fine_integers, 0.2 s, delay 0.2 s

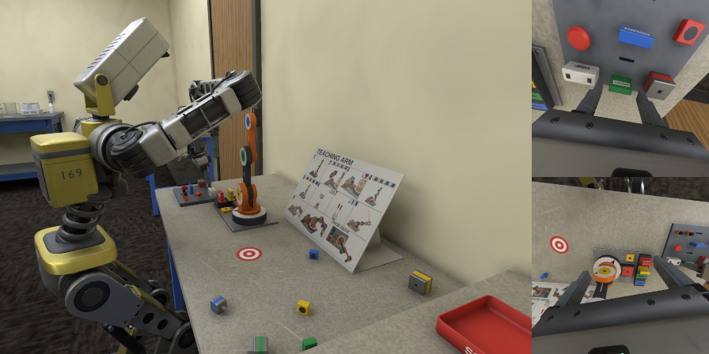R 353 -22 1015, 0 0 -100, 0 100 0, 110. L 515 257 811, 22 -8 -97, 32 95 0, 60. Base. Camera -201 -947 1242, 64 71 -29, 74 -67 -1
35271,-2232,101459,7,31412,5,11000,51486,25661,81133,4669,28670,-600,5974,0,0,0

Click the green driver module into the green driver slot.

35299,-2199,101455,7,31415,7,11000,52052,25521,78479,4663,28632,-579,5974,0,0,2
